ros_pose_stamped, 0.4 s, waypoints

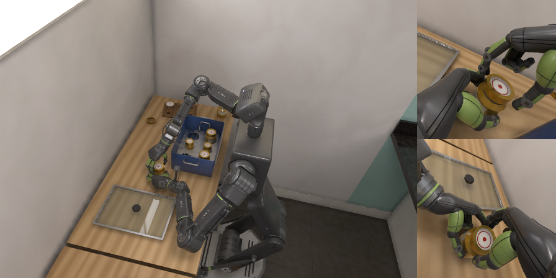R 467 -4 92, 0 -1 -100, 62 78 -1, 67, tips 15 6 124, 24 87 126, 6 88 125, -10 40 66, -21 39 60. L 467 -3 42, 32 -84 -44, -93 -36 0, 61, tips 15 -9 124, 23 -84 125, 6 -85 125, -10 -43 56, -22 -42 51. Base. Camera 88 1067 1348, 9 -73 -68, -98 -20 9
right_pose: {position: {x: 0.4671, y: -0.0044, z: 0.0924}, orientation: {x: 0.328, y: 0.945, z: -0.005, w: 0.002}}
right_gripper: {position: 0.0668}
right_thumb: {thumb_x: 0.0150, thumb_y: 0.0058, thumb_z: 0.1244}
right_index: {index_x: 0.0242, index_y: 0.0874, index_z: 0.1257}
right_middle: {middle_x: 0.0063, middle_y: 0.0879, middle_z: 0.1253}
right_ring: {ring_x: -0.0099, ring_y: 0.0399, ring_z: 0.0661}
right_little: {little_x: -0.0212, little_y: 0.0390, little_z: 0.0596}
left_pose: {position: {x: 0.4665, y: -0.0034, z: 0.0425}, orientation: {x: 0.701, y: -0.478, z: 0.436, w: 0.300}}
left_gripper: {position: 0.0607}
left_thumb: {thumb_x: 0.0148, thumb_y: -0.0088, thumb_z: 0.1243}
left_index: {index_x: 0.0233, index_y: -0.0838, index_z: 0.1252}
left_middle: {middle_x: 0.0063, middle_y: -0.0852, middle_z: 0.1250}
left_ring: {ring_x: -0.0099, ring_y: -0.0429, ring_z: 0.0560}
left_little: {little_x: -0.0219, little_y: -0.0422, little_z: 0.0507}
base: {forward: 0.0000, left: 0.0000, turn_left: 0.000}

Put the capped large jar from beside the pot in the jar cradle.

right_pose: {position: {x: 0.4681, y: -0.0043, z: 0.0924}, orientation: {x: 0.123, y: 0.992, z: -0.004, w: -0.001}}
right_gripper: {position: 0.0665}
right_thumb: {thumb_x: 0.0150, thumb_y: 0.0055, thumb_z: 0.1244}
right_index: {index_x: 0.0242, index_y: 0.0872, index_z: 0.1257}
right_middle: {middle_x: 0.0063, middle_y: 0.0877, middle_z: 0.1253}
right_ring: {ring_x: -0.0099, ring_y: 0.0399, ring_z: 0.0660}
right_little: {little_x: -0.0209, little_y: 0.0389, little_z: 0.0597}
left_pose: {position: {x: 0.4664, y: -0.0033, z: 0.0425}, orientation: {x: 0.700, y: -0.482, z: 0.434, w: 0.299}}
left_gripper: {position: 0.0461}
left_thumb: {thumb_x: 0.0179, thumb_y: -0.0404, thumb_z: 0.1183}
left_index: {index_x: 0.0226, index_y: -0.0677, index_z: 0.1236}
left_middle: {middle_x: 0.0064, middle_y: -0.0700, middle_z: 0.1223}
left_ring: {ring_x: -0.0100, ring_y: -0.0431, ring_z: 0.0560}
left_little: {little_x: -0.0212, little_y: -0.0414, little_z: 0.0515}
base: {forward: -0.0003, left: 0.0001, turn_left: 0.000}
